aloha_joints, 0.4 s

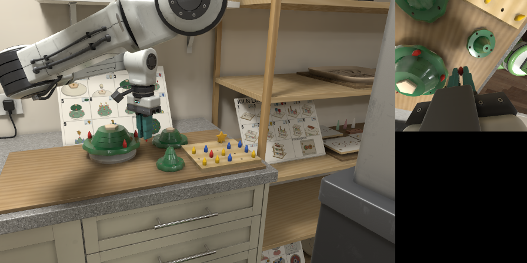R joints -53 69 98 113 -68 -91 6, 697 -53 115, 0 -1 -100, -92 -39 0, 12. Torso joints 593. Base. Camera -157 291 450, 80 -50 -34, -52 -85 2
[-0.925, 1.197, 1.706, 1.979, -1.180, -1.597, 0.099, 0.13, 0.593, 0.000, 0.000, 0.000]

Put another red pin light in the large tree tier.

[-1.060, 1.247, 1.690, 1.834, -1.229, -1.549, 0.300, 0.10, 0.593, 0.000, 0.000, 0.000]
